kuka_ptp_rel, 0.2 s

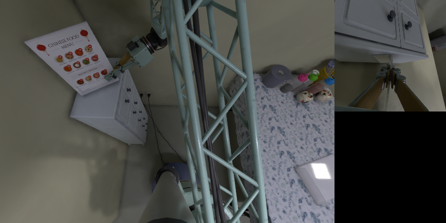R joints -78 58 95 64 82 36, -109 764 365, -94 -13 -32, 8 -98 17, 4. Torso joints 282. Camera 2 261 936, 14 33 -93, 92 -40 0

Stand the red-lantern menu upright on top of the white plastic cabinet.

PTP_REL {A1 -0.02, A2 0.00, A3 -0.02, A4 -0.05, A5 -0.07, A6 0.23}
GRIP(35.7)
